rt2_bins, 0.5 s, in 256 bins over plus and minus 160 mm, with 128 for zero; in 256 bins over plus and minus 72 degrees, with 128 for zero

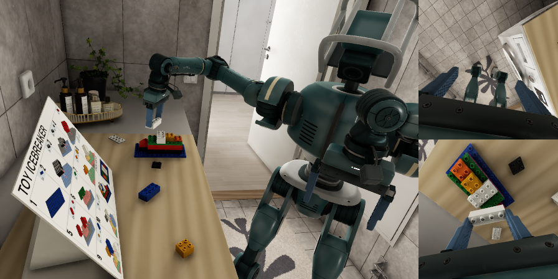R 250 -579 139, 2 -10 -99, 97 26 -1, 62. L 438 79 222, 0 0 -100, 0 -100 0, 110. Base. Camera 957 57 562, -78 -43 -45, -53 84 12

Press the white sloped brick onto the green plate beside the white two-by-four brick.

0 136 127 95 128 128 170 129 128 128 128 128 128 128 0 128 128 128
